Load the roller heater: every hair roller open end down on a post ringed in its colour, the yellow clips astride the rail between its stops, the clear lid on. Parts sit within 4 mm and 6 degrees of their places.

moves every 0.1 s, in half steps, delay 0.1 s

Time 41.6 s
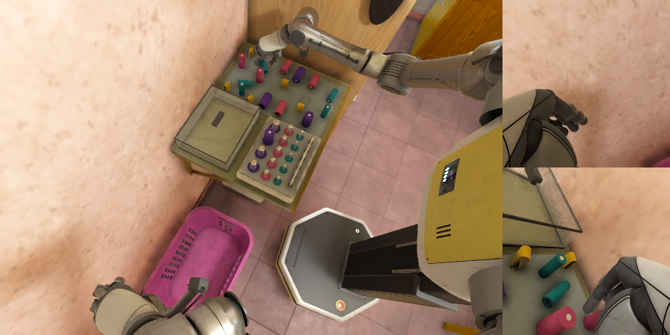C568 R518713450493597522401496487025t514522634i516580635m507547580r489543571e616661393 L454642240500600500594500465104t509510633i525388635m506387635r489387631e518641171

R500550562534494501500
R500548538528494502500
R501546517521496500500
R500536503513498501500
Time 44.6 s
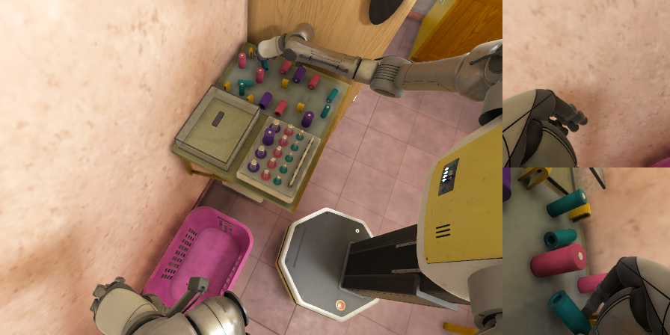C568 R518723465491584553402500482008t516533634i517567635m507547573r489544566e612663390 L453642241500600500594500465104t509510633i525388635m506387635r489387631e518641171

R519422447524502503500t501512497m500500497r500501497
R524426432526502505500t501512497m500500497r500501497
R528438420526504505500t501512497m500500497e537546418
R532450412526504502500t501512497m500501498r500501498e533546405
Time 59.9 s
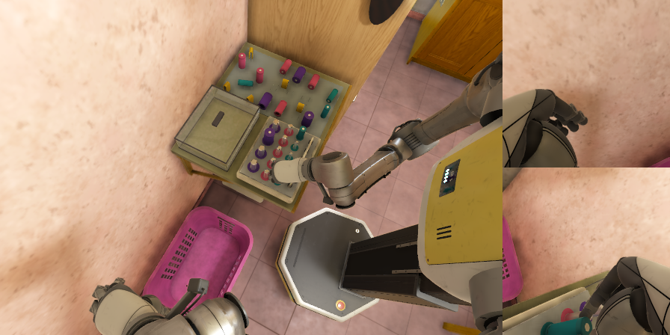C568 R528707327496593535400498495009t515532634i517566635m507548568r489546560e630682348 L453642240500600500594500465104t509510633i525388635m506387635r489387631e518641171

R503502500
hold
hold
R501500501t502510498i501491497r500501500e496498507
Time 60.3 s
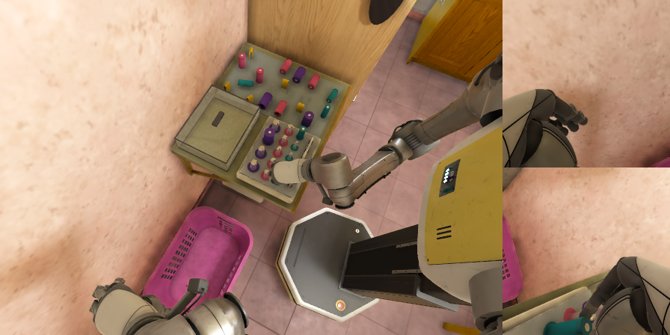C568 R528708326496593535400498494009t515532634i517566635m507548568r489546560e630682348 L453642240500600500594500465104t509510633i525388635m506387635r489387631e518641171

Rt501503499i500497499r500501500e496498507
R503500500t500499500i500501500r500499500
R504498501r500499500
R504492501t500499500
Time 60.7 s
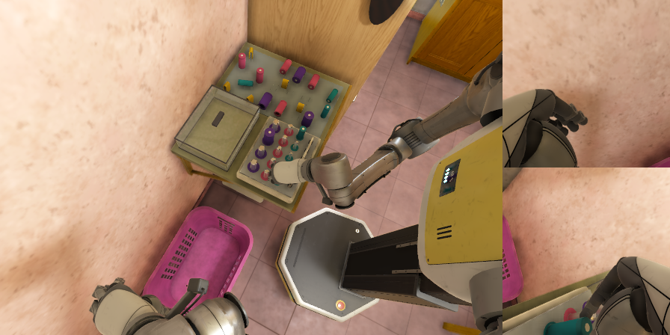C568 R528709326496593535400498494011t515530634i517567635m507548568r489546560e630682349 L453642240500600500594500465104t509510633i525388635m506387635r489387631e518641171

R503484503500502500500i500501500
R499472510497510503500t500497500i500503500
R495464520496518504500t499494500i500509500m500500502r500499503
R489464542495528506500m500497505r500499506
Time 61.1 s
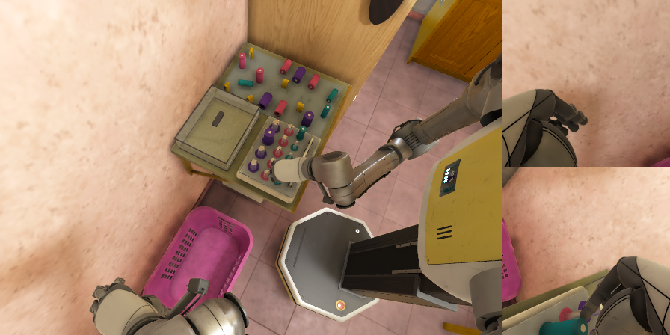C568 R528705327497594535400497498013t515529634i517569635m507548568r489546560e630682348 L453642240500600500594500465104t509510633i525388635m506387635r489387631e518641171

R482468564493534507500t499498500i499505500m500498508r500499506
R478478580493536507500m500499508r500499506e475500510
R476486592493536507500m499501506r500499505e470496530
R473492597493536507500e473496527
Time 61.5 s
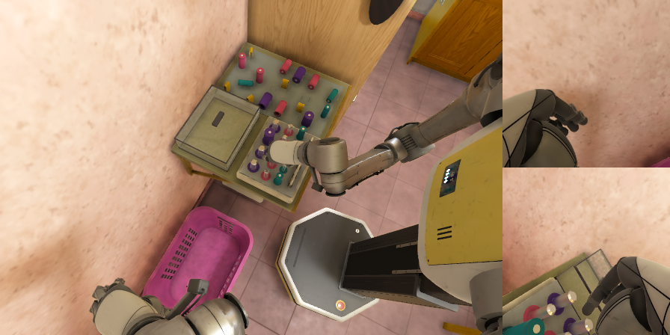C568 R524699340500595530403493522020t514524634i516576635m507546576r489544567e626682347 L453642240500600500594500465104t509510633i525388635m506387635r489387631e518641171

R475496599493536507500r500500502e472494531
R475500599495536509500m500501501e472494531
R473504600495536509500e470494521
R473508600493536507500e467494513
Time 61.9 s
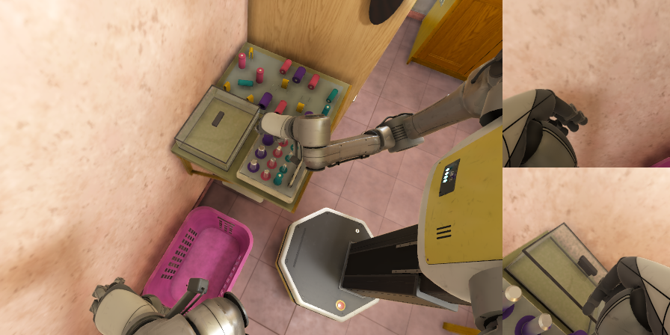C568 R518698361502597524413490548021t514525634i516577635m506547579r489543571e620681353 L453642240500600500594500465104t509510633i525388635m506387635r489387631e518641171

R475510599493536507500m500500501e464494513
R472512599495536509500e461494513
R473514600495536509500e458492516
R475516599495536509500e455488516
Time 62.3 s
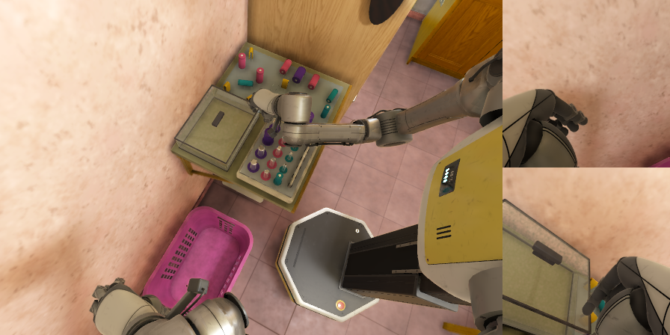C568 R511701383503598517430489570021t514525634i516577635m507547580r489544571e612680356 L453642240500600500594500465104t509510633i525388635m506387635r489387631e518641171

R473518600493536510500e451486518
R475522599493536510500e447484519
R476526597493536507500e444480522
R474528596493536507500
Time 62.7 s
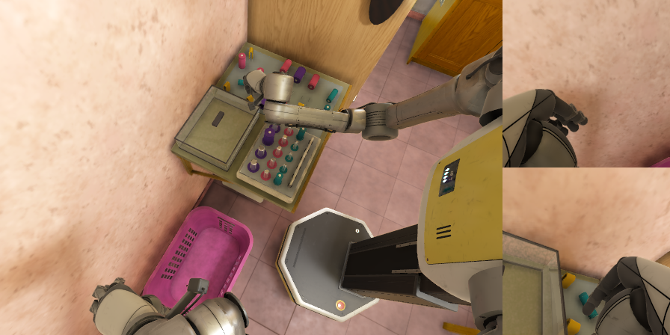C568 R505705404500599511453491588021t514525634i516577635m507547580r489544571e602677360 L453642240500600500594500465104t509510633i525388635m506387635r489387631e518641171

R476530594495536509500
R477532590495536509500
R478536586495536509500
R481542580495536509500
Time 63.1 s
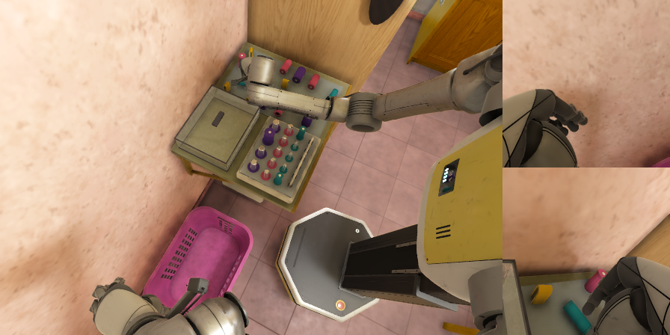C568 R499712424497600505479495598021t514525634i516577635m507547580r489544571e589671365 L453642240500600500594500465104t509510633i525388635m506387635r489387631e518641170

R483546569496534507500
R489546547496530507500
R495544526497524506500
R502534510497514503500
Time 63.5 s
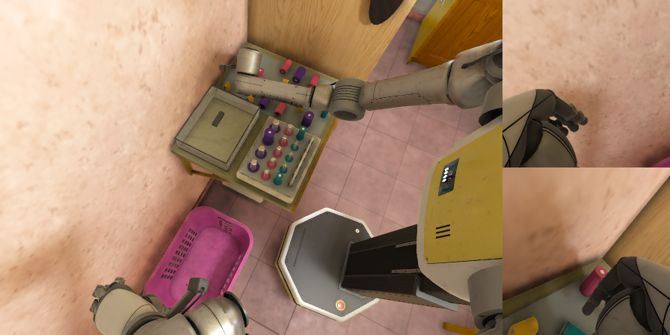C568 R495722439493600501505499600021t514525634i516577635m507547580r489544571e575662370 L453642240500600500594500465104t509510633i525388635m506387635r489387631e518641170

R504524501
R504518498
R501512499
R501506499
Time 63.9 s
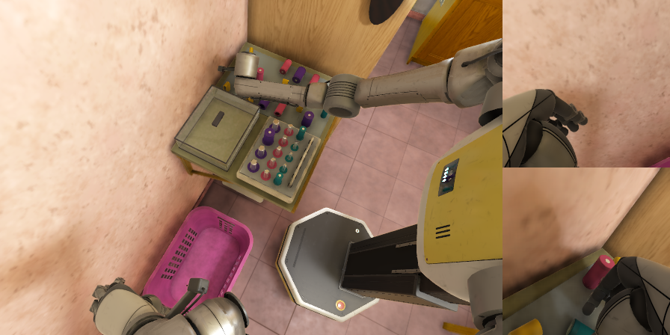C568 R495729440491600500511501599021t514525634i516577635m507547580r489544571e571660370 L454642240500600500594500465104t509510633i525388635m506387635r489387631e519641170

hold
hold
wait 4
R504498498
hold
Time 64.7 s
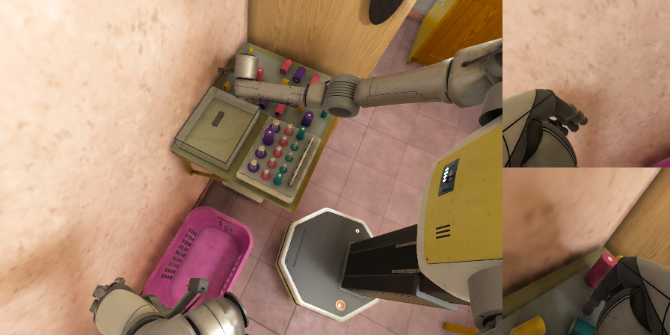C568 R494730440491600501511500599021t514525634i516577635m507547580r489544571e571659370 L453642240500600500594500465104t509510633i525388635m506387635r489387631e518641170

hold
hold
R503500500t500503500i500496500
R501502501t501504500i500495500
R500502500t501504500i500495500
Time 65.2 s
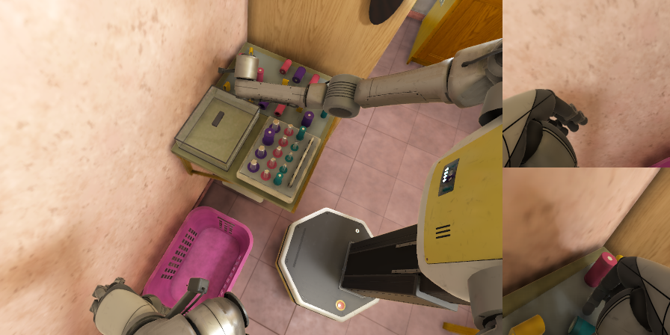C568 R495730440491600501511500599020t514525634i516576636m507547580r489544571e571660370 L453642240500600500594500465104t509510633i525388635m506387635r489387631e518641170

R501502499t501503500i500494500
R504500498501500501500t500503500i500494500
Rt500503501i500494500
Rt501503501i501494500
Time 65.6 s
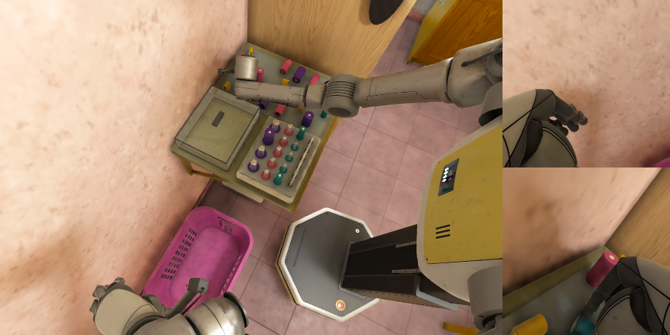C568 R494731440491600501511500599012t515530634i517569636m507547580r489544571e571659370 L453642240500600500594500465104t509510633i525388635m506387635r489387631e518641170

Rt500501499i500497499
R503498500t500506498i501493498m500500499r500500499
R503496500t501511496i502490496m500500496r500500497
R503490500t501514496i502488496
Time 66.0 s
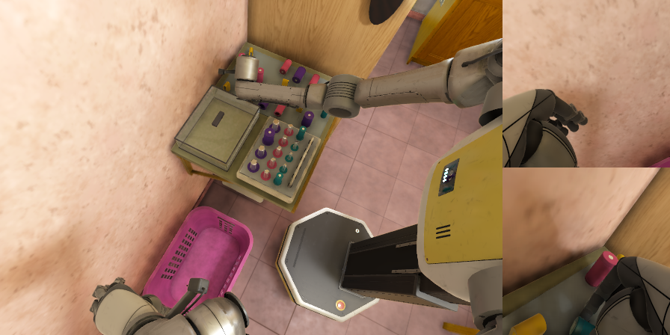C568 R495731440491600501511500599010t515530634i517566636m507547580r489544571e571660370 L453642240500600500594500465104t509510633i525388635m506387635r489387631e518641170

R503484500t501513497m500500497r500500497
R504474496496492504500t501513497i501488496m500500497r500500497
R509464490492484509500t501513497m500500497r500500497
R520456478491480513500t501513497m500500497r500500497e562536500
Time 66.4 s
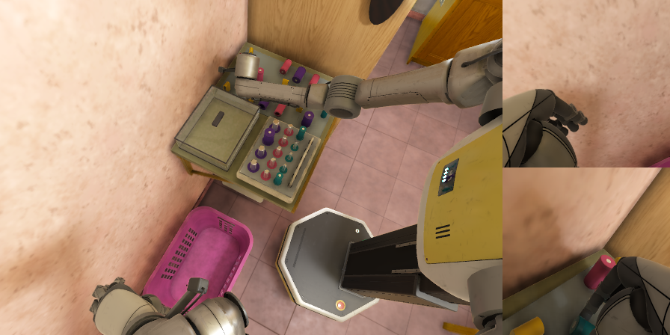C568 R494728440490599500508501600009t515531634i517565635m507547576r490544567e573661370 L453642240500600500594500465104t509510633i525388635m506387635r489387631e518641170

R528452466488474516500t501513497m500500497r500501497
R535454453488472516500t501513496m500500497r500501497
R539456446487470518500t501513496m500500497r500501497
R541462440485470516500t501513496m500500497
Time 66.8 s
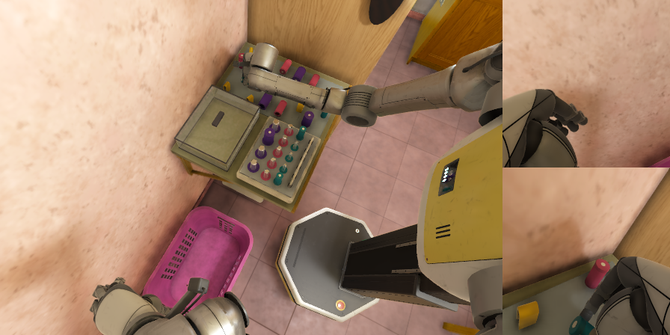C568 R499718432480597489490509599009t515531634i517565635m507547572r489544563e590670368 L454642240500600500594500465104t509510633i525388635m506387635r489387631e518641170

R541466437485470516500t501513497m500501497r499501499
R541468435484470518500t501513497r499502499
R544470434484470518500t501513497
R544474434484470518500t501513496e572512493
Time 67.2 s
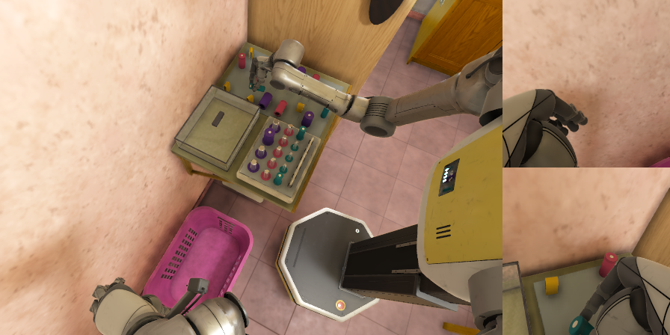C568 R508710418472592474466515593009t515531634i517565635m507548568r489546561e606677363 L453642240500600500594500465104t509510633i525388635m506387635r489387631e518641170

R544476432484470518500t501513496e572508495
R544476432485470516500t501513496
R542478433485470516500t501513497
R544480432484470518500t501513497
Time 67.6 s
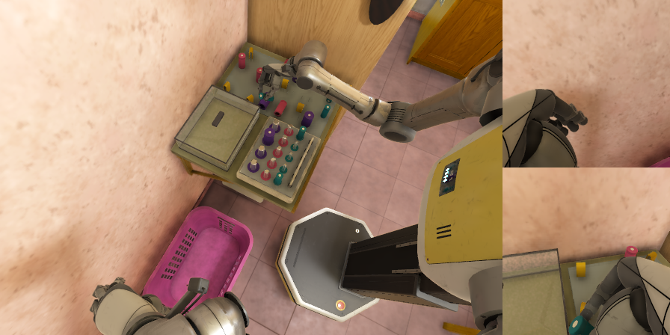C568 R517704403468585459445518581009t515532634i517565635m507548568r489547560e623679361 L454642240500600500594500465104t509510633i525388635m506387635r489387631e518641171

R544480432484470518500t501513497
R542482433484470518500t501513496
R541484432484470518500t501513496
R541484432484470518500t501513496
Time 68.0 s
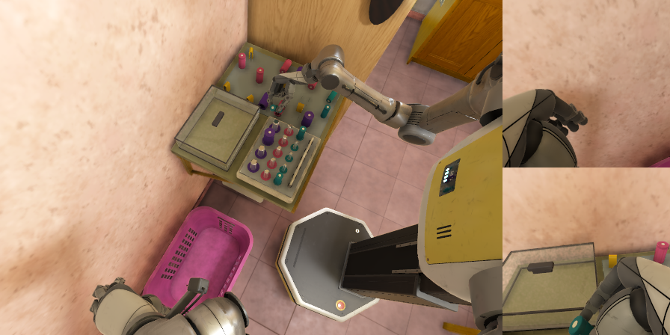C568 R526699387468576443426517565009t515532634i517565635m507548568r489547560e637679359 L454642240500600500594500465104t509510633i525388635m506387635r489387631e518641171

R542484433484470518500t501513497
R542486433484470518500t501513497
R540488433484470518500t501513497
R538492435484470518500t501513496
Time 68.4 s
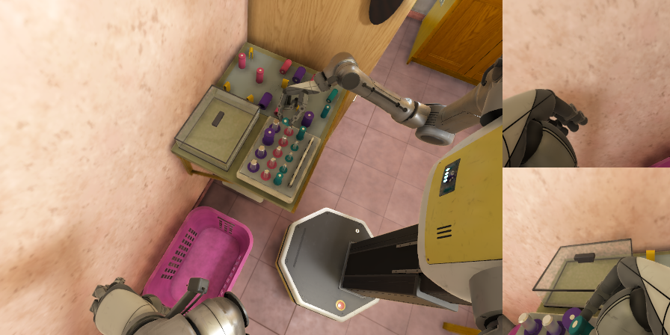C568 R535695371473565429412512545009t515531634i517565635m507548568r489547560e649677358 L453642240500600500594500465104t509510633i525388635m506387635r489387631e518641171

R536494440484470518500t501513496e527492500
R529498451485472516500t501513496
R524504462486474515500t501513497
R513510480491482510500t501513497
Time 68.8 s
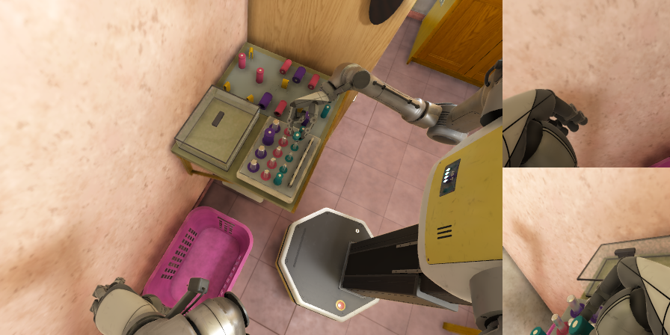C568 R542694357482555418403503524009t515532634i517565635m507548568r489547560e656675357 L454642240500600500594500465104t509510633i525388635m506387635r489387631e518641171

R505516494494492503500t501513497
R501512499t501513496
Rt501513496
Rt501513496
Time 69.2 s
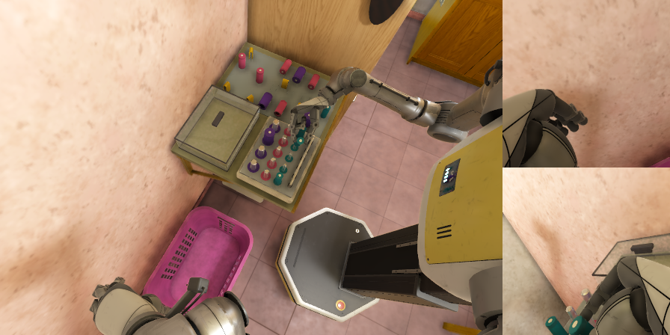C568 R544696355486550415401500516009t515532634i517565635m507548568r489547560e656674358 L453642240500600500594500465104t509510633i525388635m506387635r489387631e518641171

Rt501513497
Rt501513497
Rt501513497
R501500501t501513496
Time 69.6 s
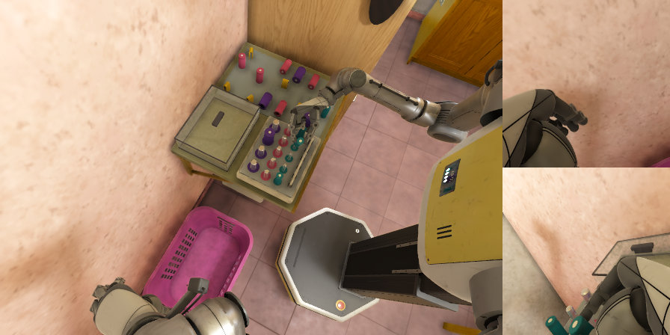C568 R544696354486550415401500516009t515531634i517565635m507548568r489547560e656674358 L454642240500600500594500465104t509510633i525388635m506387635r489387631e518641171

Rt501513496
Rt501513496
Rt501513497
Rt501513497
Rt501513497
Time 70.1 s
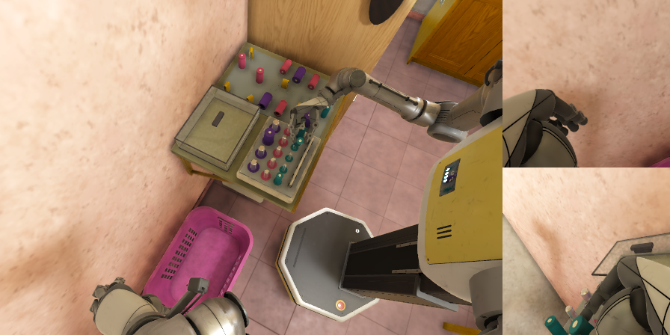C568 R544696355486550415401500516009t515532634i517565635m507548568r489547560e656674358 L453642240500600500594500465104t509510633i525388635m506387635r489387631e518641171

R502498504t501513496
R502496510499498499500t501513496
R502494513500498497500t501513496
R503494514500500497500t501513497
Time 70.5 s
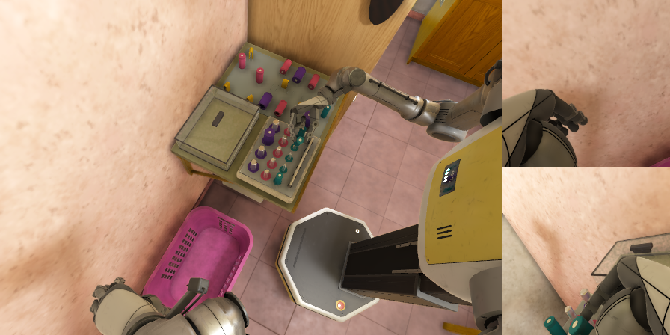C568 R544696356487550414401501515009t515532634i517565635m507548568r489547560e656674360 L453642240500600500594500465104t509510633i525388635m506387635r489387631e518641171

R503498511500500497500t501513497
R502506504t501513497
R501514499t501513497
R501518499t501513496
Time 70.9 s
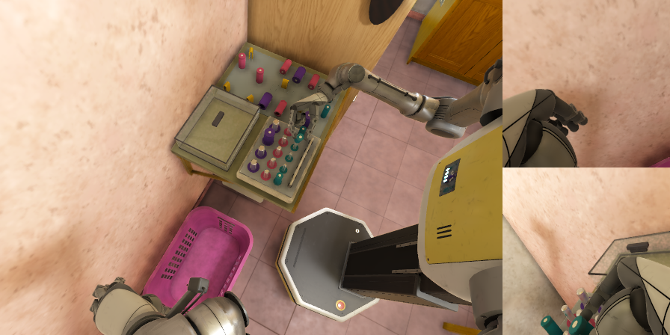C568 R544696358488550414401503515009t515531634i517565635m507548568r489547560e655673362 L454642240500600500594500465104t509510633i525388635m506387635r489387631e518641171

R503514503t501513496
R503506508t501513496
R505502513t501513497i502488497
R503500514t501513497
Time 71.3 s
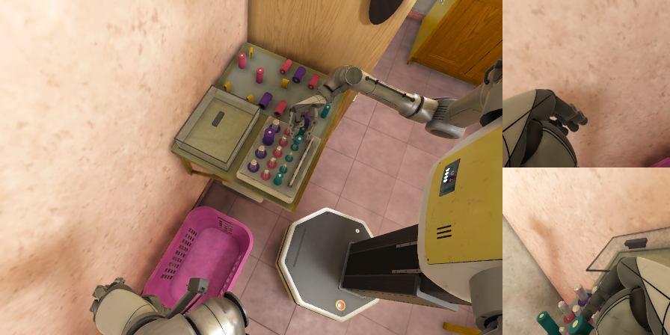C568 R544699358488550414401503515009t515532634i517565635m507548568r489547560e655674362 L453642240500600500594500465104t509510633i525388635m506387635r489387631e518641171

R503502514t501513496
R503504514t501513497
R503506508507500498500t501512497i502487496
R503510503520500496500t501512497
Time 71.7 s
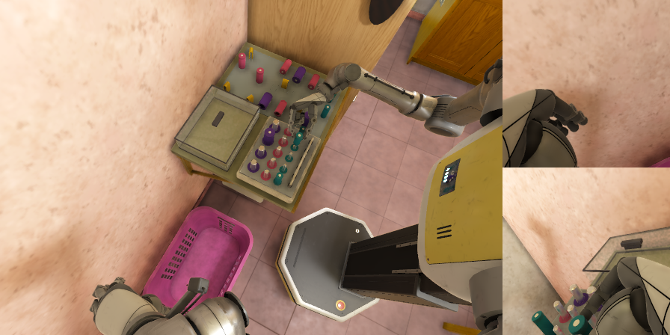C568 R545700361488550414401503515009t516532634i517566636m507548568r489547560e654673363 L453642240500600500594500465104t509510633i525388635m506387635r489387631e518641171

R503512497528500496500t501512497
R503512494534498496500t501512497e502502491
R500512494538498494500t501512497
R500514494538500494500t501513497
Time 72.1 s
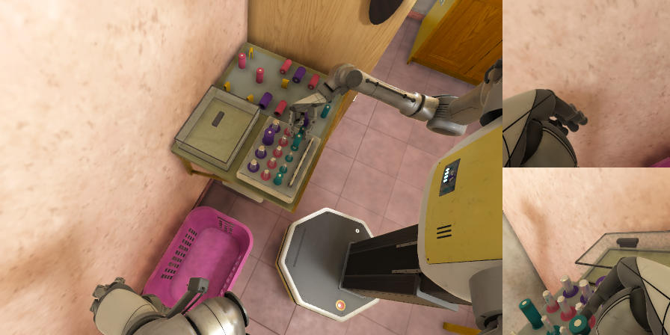C568 R545703362491566425401503515009t516532634i517566636m507548568r489547560e656673363 L454642240500600500594500465104t509510633i525388635m506387635r489387631e518641171

R501512493538500494500t501513497
R501510493538498494500t501513496
R501508493538498494500t501512496
R501506493539498495500
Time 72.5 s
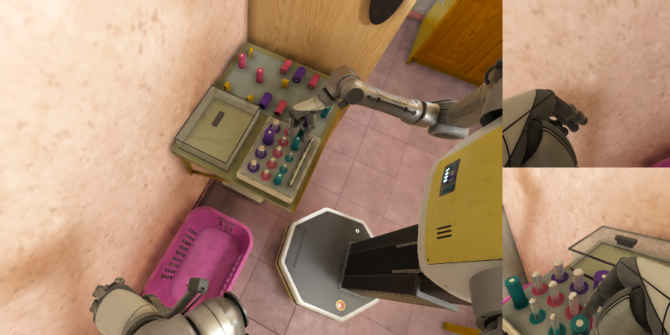C568 R545707361495585447401503515009t516532634i517566636m507548568r489547560e656674360 L453642240500600500594500465104t509510633i525388635m506387635r489387631e518641171

R501502496530500497500e492510476
R501500499513500498500
R503500500
hold
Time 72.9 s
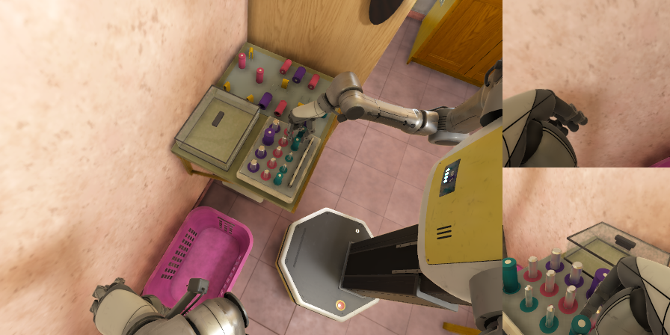C568 R544708361497594466401503515009t516532634i517566636m507548568r489547560e655676356 L453642240500600500594500465104t509510633i525388635m506387635r489387631e518641171

hold
hold
R503500500t501509498i501490497
R501502501t500503499i500497499
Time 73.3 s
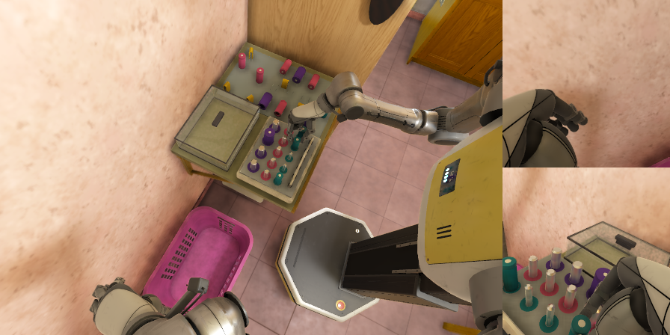C568 R545709361498594466401503515009t516532634i517566636m507548568r489547560e655676356 L453642240500600500594500465104t509510633i525388635m506387635r489387631e518641171

Rt500499500i500501500
R501498501
R503492500i500501500
R503484500t500499500i500501500
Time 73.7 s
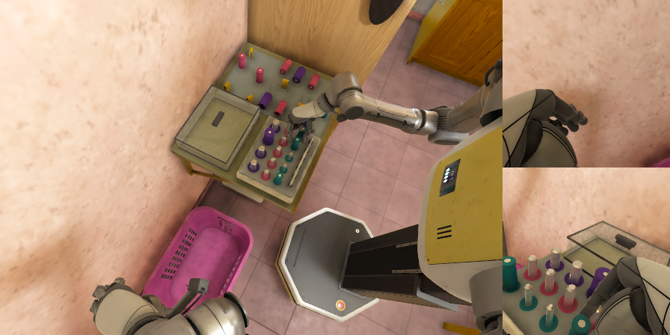C568 R545709361498594466401503515011t515530634i517568636m507548568r489547560e655676356 L453642240500600500594500465104t509510633i525388635m506387635r489387631e518641171

R506474508t500497500i500503500
R511468521501498501500t499493500i500508500m500499503r500499503
R525476547500496503500t498491500i499511499m500500505r501497506
R537492572499494501500t498490500i499511499m500500506r501497507e529472548
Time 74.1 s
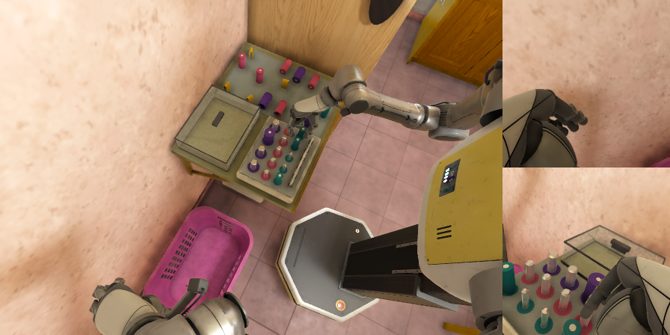C568 R546703365497594466401502514019t514525634i517574636m507548570r489546562e655674359 L453642240500600500594500465104t509510633i525388635m506387635r489387631e518641171

R543510586499494501500t499492500i500508500m500500507r500498507
R543524589500496503500t499496500i500504500m500500506
R542536582500496503500t500499500m500499505r500500503
R538544571501496501500t500501500
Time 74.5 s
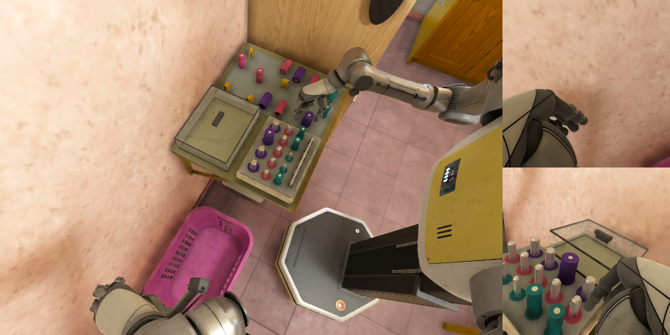C568 R555707383497594466401501510032t513517634i516583635m507548578r489543570e663667369 L454642240500600500594500465104t509510633i525388635m506387635r489387631e518641171

R528542553501496501500
R517538535t500501500
R509532517
R506526505
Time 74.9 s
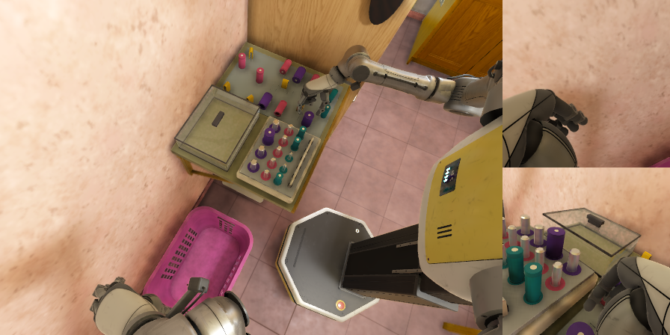C568 R560716393497594466400500508031t513518634i516583635m507547580r489543571e666663374 L454642241500600500594500465104t509510633i525388635m506387635r489387631e518641171

R503518500501498501500
R501512499
hold
hold
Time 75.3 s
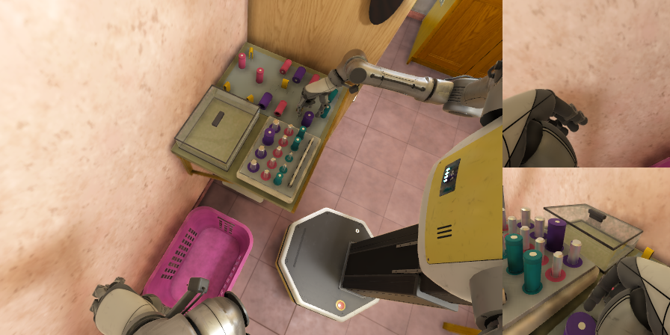C568 R560720394497594466400500507031t513518634i516583635m507547580r489543571e665664374 L454642240500600500594500465104t509510633i525388635m506387635r489387631e518641171

R501498499
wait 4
R501498499
Re494506495
hold
